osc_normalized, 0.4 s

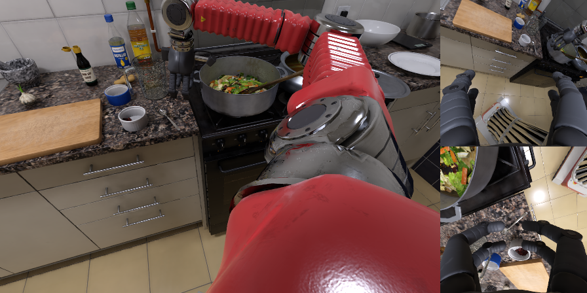R 440 -538 136, 18 -7 -98, -40 91 -14, 25, tips 18 -20 131, 18 20 131, -18 20 131, -18 -21 131. L 426 5 299, 31 -68 -67, -63 -67 40, 126, tips 18 74 147, 18 -74 147, -18 -74 147, -18 74 147. Camera 62 -72 493, 33 -62 -71, -88 -47 0

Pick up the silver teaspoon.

[0.058, 0.107, 0.001, 0.152, 0.092, -0.523, 0.60, 0.000, 0.000, 0.000, 0.000, 0.000, 0.000, 0.000, 0.000, 0.000, 0.000, 0.000, 0.000, 0.000, 0.000, 0.000, 0.000, 0.000, 0.000, -1.00, 0.000, 0.000, 0.000, 0.000, 0.000, 0.000, 0.000, 0.000, 0.000, 0.000, 0.000, 0.000]
